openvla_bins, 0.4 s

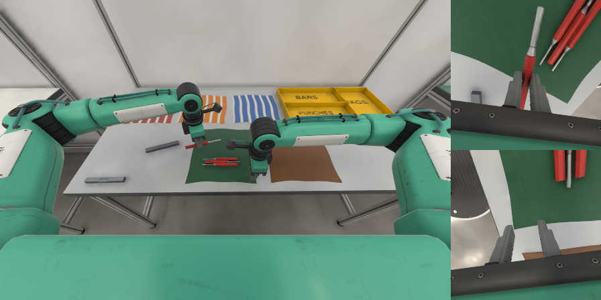R 105 84 571, 0 61 79, 0 -79 61, 35. L -107 -28 616, 1 62 79, 28 75 -59, 12. Base. Head 0 52. Camera 1351, 0 -61 -79

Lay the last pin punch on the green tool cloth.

128 128 128 128 128 128 81 182 138 125 129 157 168 1 128 128 128 128 128
